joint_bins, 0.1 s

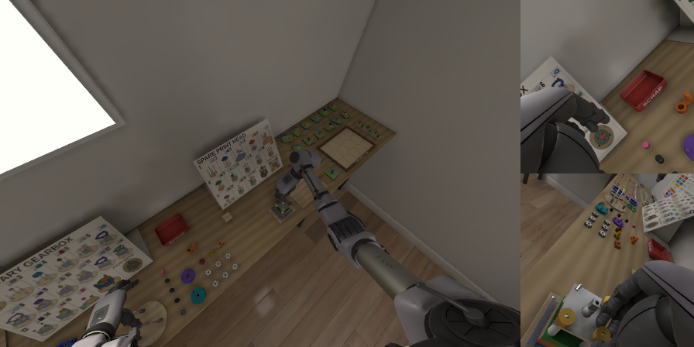R joints 28 16 63 51 -98 -97, 501 -311 105, 0 0 -100, -6 100 0, 13, tips 15 33 125, 22 62 126, 5 60 126, -11 40 66, -27 37 59. L joints -19 19 133 11 -76 13, 369 320 220, 0 0 -100, -100 0 0, 96, tips 15 12 123, 26 -105 124, 5 -106 125, -16 -106 122, -40 -102 103. Torso joints 711. Base. Head -28 58. Camera 221 -32 910, 47 -25 -85, -47 -88 0

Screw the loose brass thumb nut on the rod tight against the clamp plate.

126 128 130 129 130 132 0 128 129 128 128 128 128 128 128 128 128 128 127 128 128 127 128 128 128 128 128 128 255 128 128 128 128 128 128 128 128 128 128 128 128 128 128 128 128 128 128 128 128 128
